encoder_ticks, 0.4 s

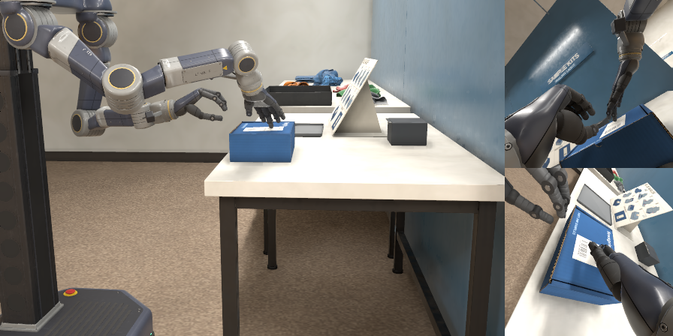R joints 11 63 -46 50 70 -77 -54, 619 -37 861, 1 1 -100, 26 97 1, 24, tips 56 104 74, 27 143 97, 4 142 113, -18 145 97, -40 123 85. L joints 2 -8 -38 101 -106 -38 96, 505 52 908, 90 6 -44, -44 -3 -90, 16, tips 15 -31 125, 21 -62 126, 4 -62 125, -12 -62 121, -27 -65 109. Torso joints 528. Base. Camera 802 -1539 1090, -12 97 -21, 99 12 -1
2177,2768,1522,2611,2849,1174,1438,24,56,104,74,27,143,97,4,142,113,-18,145,97,-40,123,85,2073,1954,1620,3202,836,1611,3141,16,15,-31,125,21,-62,126,4,-62,125,-12,-62,121,-27,-65,109,528,0,0,2048

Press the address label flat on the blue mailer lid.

2218,2723,1494,2682,2840,1176,1458,28,56,104,74,27,144,97,5,152,103,-18,145,98,-40,123,86,2073,1954,1620,3203,837,1611,3140,15,15,-31,125,21,-62,126,4,-62,125,-12,-62,121,-27,-64,109,528,0,0,2048
